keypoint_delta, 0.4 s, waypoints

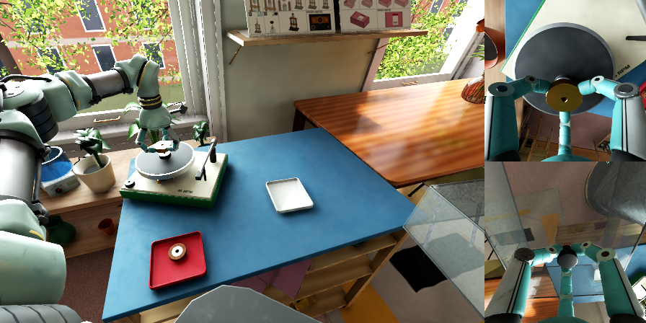R 455 231 119, 0 100 0, -91 0 41, 15, tips 0 -13 144, 14 10 144, -13 10 145. L -260 402 580, 0 100 0, 91 0 -42, 45, tips 0 29 132, 27 -15 134, -27 -16 134. Base. Head 24 38. Camera 533, 0 62 79, 100 0 0

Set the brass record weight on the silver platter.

R500498500523500490475500511t503529480i454475439m546477447 L500516500487500507514500494t500488493i482510490m519509491 B500500501
